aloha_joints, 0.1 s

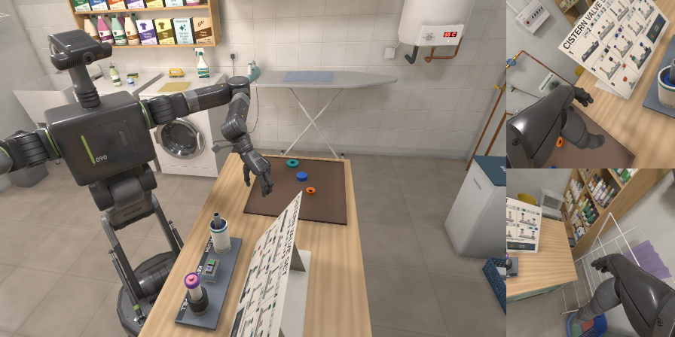R joints 113 42 -70 78 -103 97 -147, 544 -269 1319, 0 0 -100, 100 0 0, 96, tips 15 -12 123, 21 106 124, 4 106 125, -13 107 122, -28 104 102. L joints 108 83 -112 125 56 -62 61, 420 363 1019, 3 -1 -100, -99 -17 -3, 68, tips 15 -5 124, 23 -88 126, 6 -89 125, -10 -40 66, -22 -39 60. Torso joints 348. Base. Camera 1071 -82 1654, -68 46 -57, 59 80 -6
[1.889, 1.454, -1.962, 2.184, 0.979, -1.084, 1.068, 0.71, 0.015, -0.005, 0.124, 0.023, -0.088, 0.126, 0.006, -0.089, 0.125, -0.010, -0.040, 0.066, -0.022, -0.039, 0.060, 1.965, 0.742, -1.227, 1.357, -1.794, 1.687, -2.573, 1.00, 0.015, -0.012, 0.123, 0.021, 0.106, 0.124, 0.004, 0.106, 0.125, -0.013, 0.107, 0.122, -0.028, 0.104, 0.102, 0.348, 0.000, 0.000, 0.000]

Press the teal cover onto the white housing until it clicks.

[1.858, 1.611, -1.958, 2.176, 0.980, -1.038, 0.954, 0.71, 0.015, -0.005, 0.124, 0.023, -0.089, 0.126, 0.006, -0.089, 0.125, -0.010, -0.040, 0.066, -0.021, -0.039, 0.059, 1.965, 0.742, -1.228, 1.357, -1.795, 1.688, -2.572, 1.00, 0.015, -0.012, 0.123, 0.021, 0.106, 0.124, 0.004, 0.106, 0.125, -0.013, 0.107, 0.122, -0.028, 0.104, 0.102, 0.348, 0.000, 0.000, 0.000]
